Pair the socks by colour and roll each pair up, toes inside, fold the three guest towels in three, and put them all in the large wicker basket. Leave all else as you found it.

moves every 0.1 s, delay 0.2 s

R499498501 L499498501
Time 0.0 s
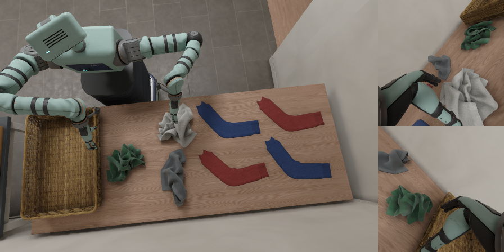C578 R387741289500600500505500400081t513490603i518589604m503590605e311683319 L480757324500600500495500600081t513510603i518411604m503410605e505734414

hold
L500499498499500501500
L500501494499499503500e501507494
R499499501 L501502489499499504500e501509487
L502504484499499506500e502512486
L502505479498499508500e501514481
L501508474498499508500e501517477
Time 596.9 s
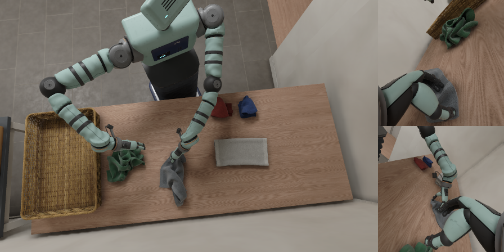C578 R433757281507600499599493487057t513505604i518574605m503574605e361694334 L481791272497600497564504577046t513490604i518431605m503431605e529737356

L500502501t501486497i500508499m500506500
Lt500496500m500506500
Lt499502501i500502500m500504500
L502501503t499505502i500500501
L502502503m500502501
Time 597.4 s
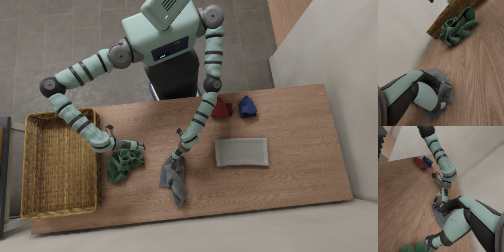C578 R433757280507600499599493487057t513505604i518574605m503574605e361694334 L481792271497600496564505576013t514467601i518443604m504439604e528737356

Lt499505502i500498501m500501501
Lt499505502
Lt500505502
Lt500508502
Lt499511502i500497501
Lt499511502m500500501
Lt499512502i500497501
Lt500512502i500497500
L502502502t500507502i500500501m500503500
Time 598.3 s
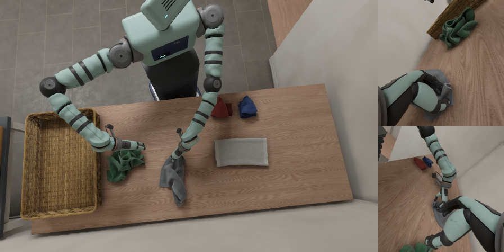C578 R433757281507600499599493487057t513505604i518574605m503574605e361695334 L481791271496600496564505576019t513473603i518442605m504440605e528737356

Lt500507502
Lt500503501i500502500
Lt500494499i500505499m500504499
Lt501486496i500510497m500506498
Lt502481494i500513496m500507498
L501501502m500506498
Lt501489496m500505499
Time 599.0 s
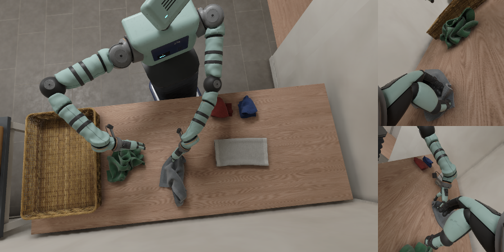C578 R433757281507600499599493487057t513505604i518574605m503574605e361695334 L482792271497600496564505576010t513470602i518448604m503445604e528737356

L501501503t501489496i499508498m500505499
L501501503
Lt501489496m500505499
Lt501488496i500510497m501506499
Lm501506498
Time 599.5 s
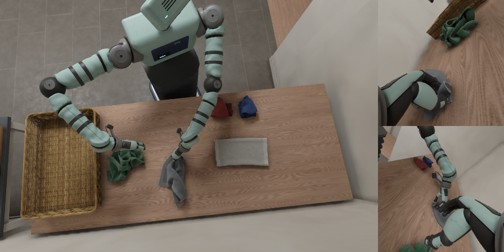C578 R433757281507600499599493487057t513505604i518574605m503574605e361694334 L481792271497600496564505576005t513466602i517450604m503447604e528737356

L501502502t502487495m501507498
Li499510496m500507498
L501502503
Li499511496
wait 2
L503500505t501486494
L504499508500500500500
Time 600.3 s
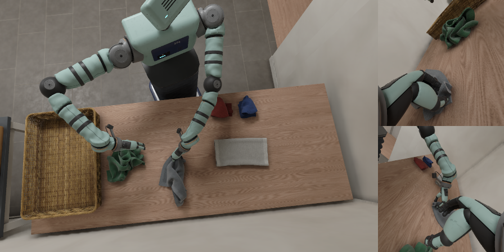C578 R433757281507600499599493487057t513505604i518574605m503574605e361694334 L481792271497600496564505576004t513466602i518450605m503448605e528737356

L506497511499500501500
L508495514
L509494516499500501500m500507497
L508494517498500502500
L508494516
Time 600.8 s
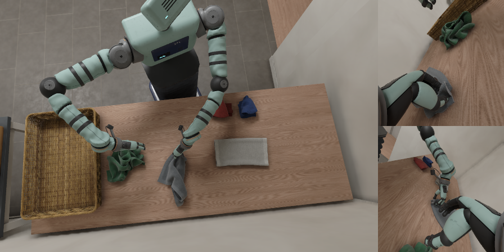C578 R433757280507600499599493487057t513505604i518574605m503574605e361694334 L484790277496600494564507576003t513465602i518450605m503450605e540741358

L508495516
L508497516500501501500
L509497517499501501500i499512496
L510497517
L510498518500500501500
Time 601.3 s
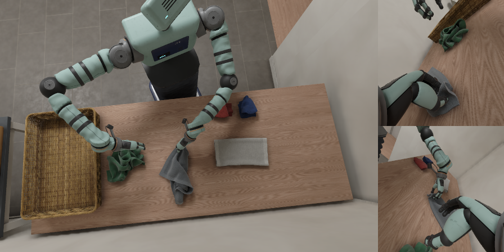C578 R433757280507600499599493487057t513505604i518574605m503574605e361694334 L488788285494599492564510576003t513465602i518450605m503450605e552745364

L510498518t502486494
L510498518500501501500t502485494i500512495
L510498519
L511498519499501500500
L511498520499501500500m501506498
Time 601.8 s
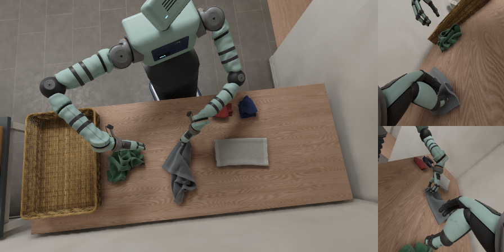C578 R433757280507600499599493487057t513505604i518574605m503574605e361694334 L494788294492599491565512575002t513465603i517450605m503450604e562747370

L511498520500502501500
L512498520
L512498521500501500500
L512498521500502500500
L513498521
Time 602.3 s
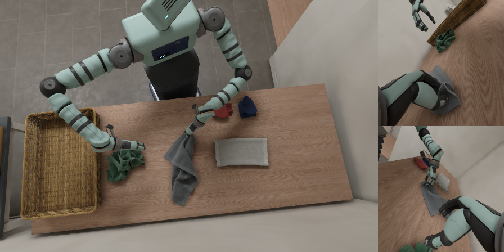C578 R433757280507600499599493487057t513505604i518574605m503574605e361694334 L500788305492599490566513574002t514465603i517450605m504450605e571749378

L513499522500502501500
L513499523
L514498523500502500500
L514498522
L511499519501502500500
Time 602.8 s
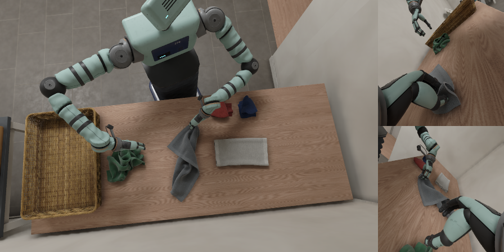C578 R433757280507600499599493487057t513505604i518574605m503574605e361694334 L507787317491599490569514571002t514465603i517450605m504450605e581749388

L508499514
L504499508
hold
hold
hold
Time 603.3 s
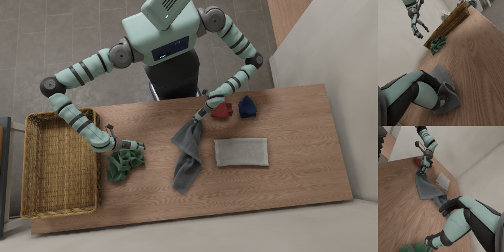C578 R433757280507600499599493487057t513505604i518574605m503574605e361694334 L510787323490599491570513570002t514465603i517450605m504450605e585748393

hold
hold
L500499500
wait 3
R510501503500502500500
R521504506500504500500
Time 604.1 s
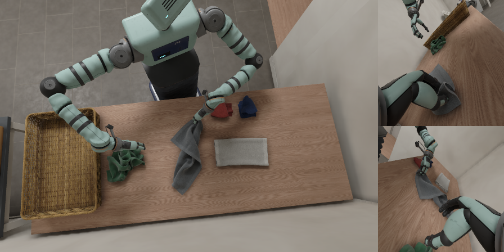C578 R433757280507600499599493487057t513505604i518574605m503574605e361694334 L510788322490599491570513570002t514465603i517450605m504450605e584748393

R531507507500505501500
R538509508500506501500
R540510509500507501500
R539510509499507500500
R537510509499506500500
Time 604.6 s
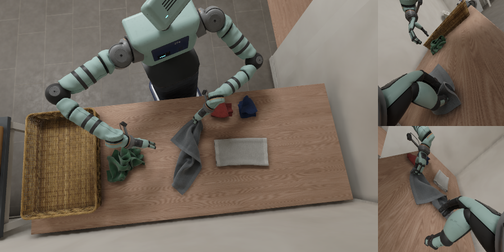C578 R450762284505600499597495477057t513505604i518574605m503574605e366699326 L510788322490599491570513570002t514465603i517450605m504450605e584748393

R535510509500506500500
R531510507500506500500
R528510506499505500500
R526510506499505500500
R524510506500504500500e520510486
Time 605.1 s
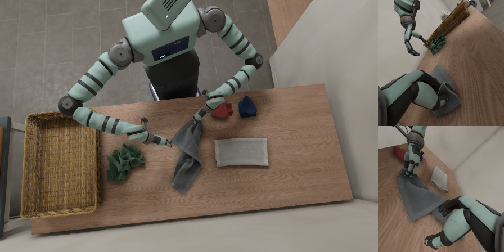C578 R468769287505600498594495466057t513505604i518574605m503574605e377705316 L510788322490599491570513570002t514465603i517450605m504450605e584748393

R520510505500503500500
R516510504500503500500
R512510503
R509511502
R506511502
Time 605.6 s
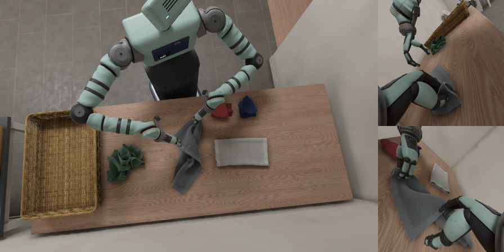C578 R479775289504600498592495461057t513505604i518574605m503574605e386711311 L511788322490599491570513570002t514465603i517450605m504450605e585748393

R504510502
R504510502
R504511501
R503511501
R503510501
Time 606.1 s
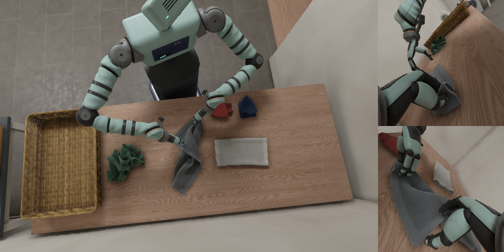C578 R482782290504600498592495461057t513505604i518574605m503574605e389716309 L510788323490599491570513570002t514465603i517450605m504450605e585748393

R502510501
R501510501
R501508501
R501505502
R500502501
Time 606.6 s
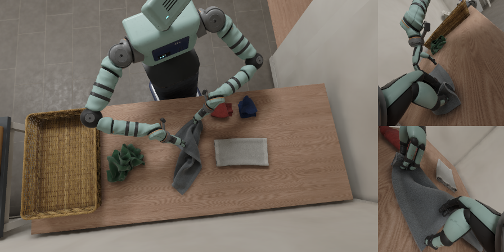C578 R483788290504600498592495461057t513505604i518574605m503574605e390721309 L510788323490599491570513570002t514465603i517450605m504450605e585748393

hold
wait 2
R500500501
R500502501
R500502502
R500501502
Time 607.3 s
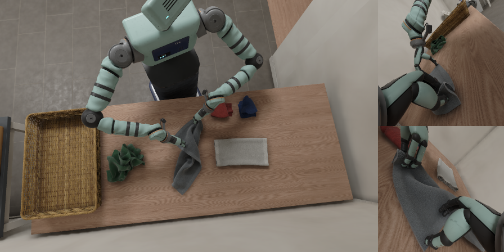C578 R483790290504600498592495461057t513505604i518574605m503574605e391722309 L510788323490599491570513570002t514465603i517450605m504450605e584748393

R500501501
hold
R500500501
R500501501
hold
R500501501m500501500
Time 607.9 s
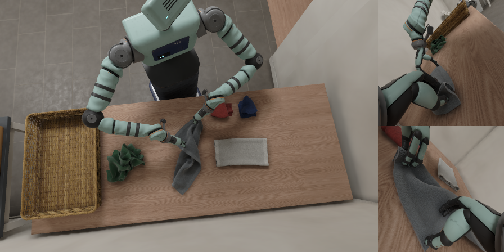C578 R483791290504600498592495461057t513504604i518574605m503574605e391723309 L510788323490599491570513570002t514465603i517450605m504450605e584748393

Rt500504500i499497500m500499500
Rt501511500i499493500m500497500
R499502501t501517499i499489500m500494500
Rt501517499i500490500m500494500
Rt501518498i500490499m500493499
Rt501510499m500494499
Rt500504500m500495500
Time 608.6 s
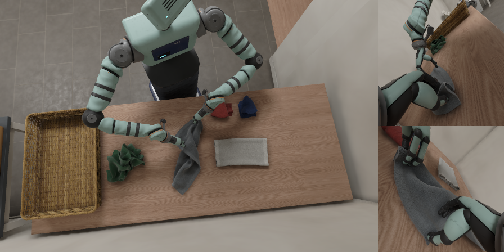C578 R483791290504600498592496461037t513517604i517564605m503569605e391723309 L510788323490599491570513570002t514465603i517450605m504450605e584748393

R501501501i500498500m500496500
R500502501t500498501m500497501
Rt500498501i500500501
Rt500497501i500501501
Rt500493501i500504500m500502500
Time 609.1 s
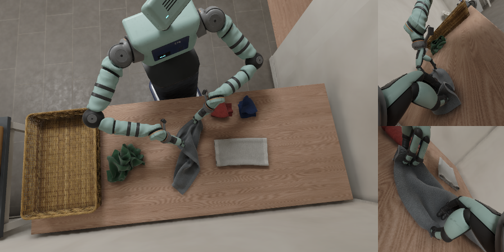C578 R483792290504600498592495461025t513523603i517559605m503562605e391723309 L510787323490599491570513570002t514465603i517450605m504450605e584748393

Rt500490501i500507500m500505500
Rt500489501i500507500m500506500
Rt500487501i501506500m500505500
Rt500487501i501504500m500504500
Rt500486501i501503501
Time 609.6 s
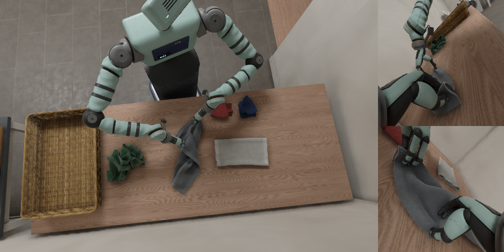C578 R483792290504600498592495461035t513519604i517566605m503567605e391723309 L511788323490599491570513570002t514465603i517450605m504450605e584748393

Rt500487501
Rt500499500i500499500
Rt501509499i499494499m500498500
Rt501517497i499489498m500495499
R499502501t502523495i499487498m500493499
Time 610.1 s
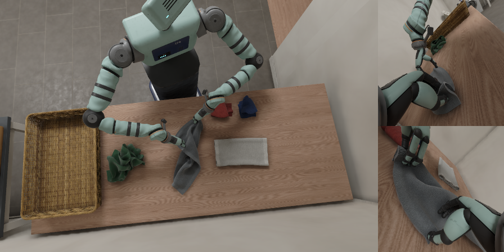C578 R483791290504600498592496461042t512514604i518567605m503569605e391723309 L511788323490599491570513570002t514465603i517450605m504450605e584748393

Ri500489498m500493499
R501501501i500492499m500495500
R500501502t500501501i500497500
R499501502t499496503i500500501m500498501
R499502502t499495503i500501501
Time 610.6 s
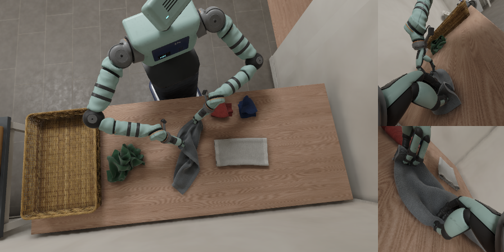C578 R483792289504600498592495461010t514535600i517555604m503560604e391723309 L511788322490599491570513570002t514465603i517450605m504450605e585748393

Rt499495503i500501501
Rt499495502
Ri500502501
Rt499494502
Rt499491502i500503501
Rt499488502i501505501m500500501
Rt499487502m500501501
Rt499486502i501505501
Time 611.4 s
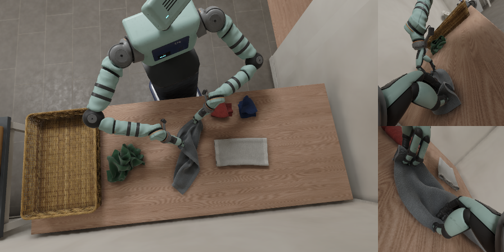C578 R483792290505600498592495461014t513531603i517555605m503559605e391723309 L511788323490599491570513570002t514465603i517450605m504450605e584748393

R499502501t500486501i500504500
Rt500486501i500504500
R499503501t500487501
Rt500499501i500499500m500499500
R499502501t501509499i500493499m500497499
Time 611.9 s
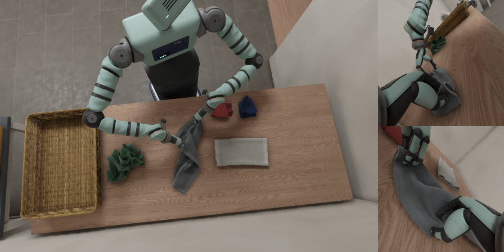C578 R483792290505600498592495461027t513520603i518560605m503560605e391723309 L511788323490599491570513570002t514465603i517450605m504450605e584748393

Rt502517496i499488497m500495498
Rt502520495i499487497m500494498
Rm500495499
Ri500494499m500496500
R500501502t501508498i500493499m500496500
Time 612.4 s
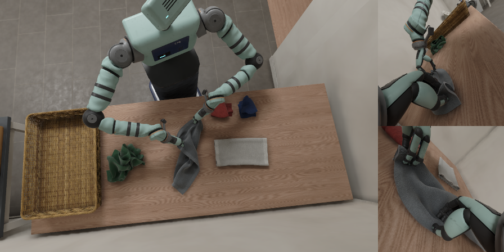C578 R483792289504600498592495461007t514533601i517551603m503555603e391723309 L510788323490599491570513570002t514465603i517450605m504450605e584748393

R500502502t501507498i500494499
Rt500505499i500496499
Rt500502500i500497499m500498500
Rt500503499i500496499
R499503501
Rt501509497i500492498m500496499
Rt501511496i500491497m500495499
Rt501512496
Ri500490497m501495499
R499502502t501513495
Rm501494498
Ri499489496m500494498
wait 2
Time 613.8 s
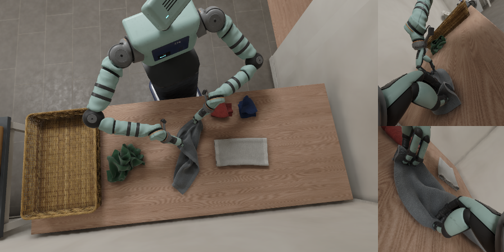C578 R483792290505600498592495461004t514534602i517550604m504551604e391723309 L511788323490599491570513570002t514465603i517450605m504450605e584748393

R499503501t501514495
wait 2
R499501501i500488496m500494498 L500498500
R499498500t501514494 L500496499499499500500
R499494500m500493498 L500493499
R498490500499501499500 L500491499500499500500
R498486500t501515494 L500489498500498500500
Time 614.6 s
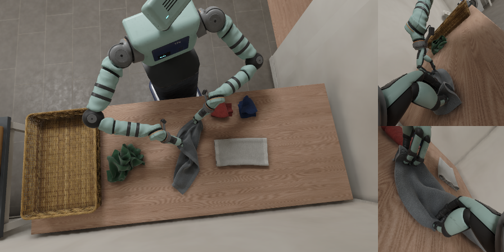C578 R483791289504600498592495461004t514534603i517550605m503550605e391722309 L511786322490599490570514570002t514465603i517450605m504450605e585748392

R498485499499500499500i499487495 L500488498499498500500
R498485499499500498500 L500488498499498501500
R498484499499501498500m501493497 L501488498
R498483499499501498500 L501486497499498500500
R498483499499501497500 L500485497499498500500
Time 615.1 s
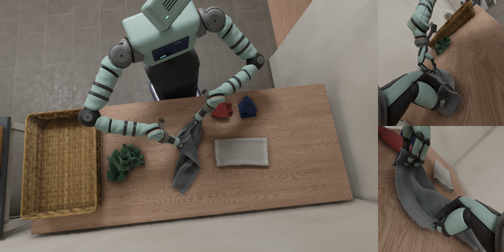C578 R482783288508600496591492460003t513534603i516550605m503550605e388718310 L511781320490599489567515573002t514465603i518450605m504450605e585745391

R498483500499501497500 L500485497499499501500
R498482500499501497500 L500485497499499501500
R498481499499501497500 L500484497499498501500
R498481499498501497500 L500483496499498501500
R497481499498501497500 L501482496498498501500
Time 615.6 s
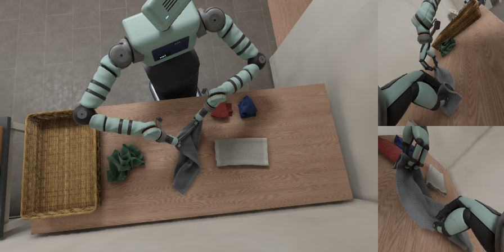C578 R481774287513599494590486458003t513534603i516550605m503550605e384714312 L511773318489599487565517575002t514465603i518450605m504450605e586741389

R497480499498502497500 L501481496498498501500
R497478498498503496500 L501480495497499502500
R496477498498503495500 L502478495497499503500i499513495
R496476498497504495500 L503477494496498504500
R495475499497505495500 L504475494495498504500
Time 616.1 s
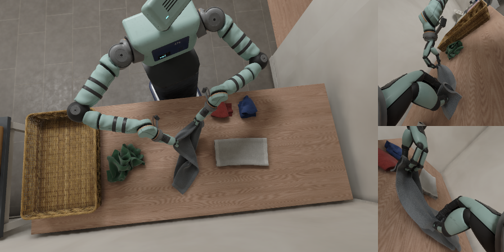C578 R479763285520597490587478455003t513534603i516550605m503550605e379709314 L511762314487598483562522575002t513465603i517450605m504450605e587737387

R495474499497505495500 L504474494495498504500
R496474498497505494500 L504473494494499504500
R496474498496505494500 L504473494494499504500
R496473499496505494500t502515494 L504472494494498505500
R496472499496505494500 L504472494494498505500
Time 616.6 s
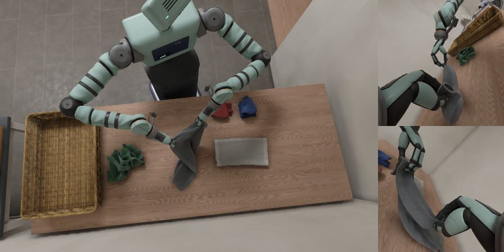C578 R477749284528594481579466449003t513534603i516550605m503550606e374705318 L513748310480594473557534575002t513465603i517449605m504450605e589733387

R497472499496504495500 L504472495494498504500m500507497
R498473500496503495500 L503472497494498504500
R498473501496503495500 L503472498494498504500
R498472501496502495500 L503472498495498504500
R499472502496502495500e497489505 L503473498495498503500
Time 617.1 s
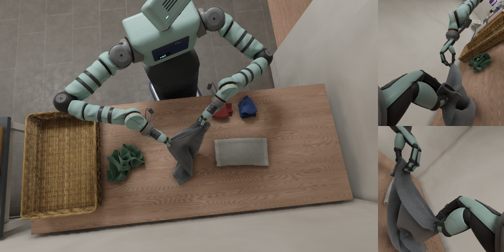C578 R475734282536589473571455446003t512535603i516550605m503551606e370701322 L515733307473589462551546572002t513464602i517449605m503450606e590729388

R499473502497502496500 L503473499495498503500
R499473501496501496500 L502473500495498503500
R499472502496501495500 L502472499495497503500
R499472502496501495500 L502472499495497503500
R499472501496501496500 L502472499495498503500
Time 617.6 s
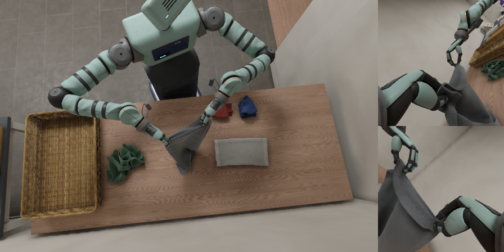C578 R475719282542584465565445448003t512535603i516551605m503551606e368695325 L516718305470583453545556570002t512464602i517449605m503450606e590724387

R500472502497501496500 L502472500495498503500
R500471502497501496500 L503471500495497503500
R499471502496501496500 L503472500495497503500
R499471501496501496500 L502471500495497503500e498494495
R499471501496501496500 L501471500495497503500e497493494
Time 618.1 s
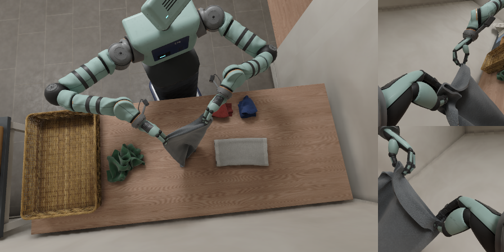C578 R475704282548578459560437450003t512535602i516551606m503551606e367692327 L518703304468577444539564566002t512464602i517449605m503450606e590719385

R499471501496501496500 L501471500496497503500e498492495
R500470502496501495500 L502471501496497502500e497491495
R500471502496501495500 L502471502495497502500e498490496
R500470502496501496500 L502470502495497503500e498491496
R500470502497500497500 L502470501495497502500
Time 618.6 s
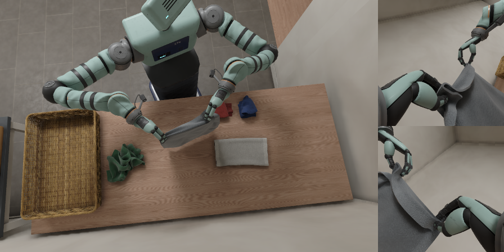C578 R475689282553571453553429454003t512536602i516551606m503551606e368689328 L518687303468570437532571563002t512464602i517449605m503450606e589714383

R500471502497500496500 L501471501495497502500
R499476502497500497500 L501476502496498502500
R499482502498500498500 L501482502497498501500
R500489502 L501490502
L500496502
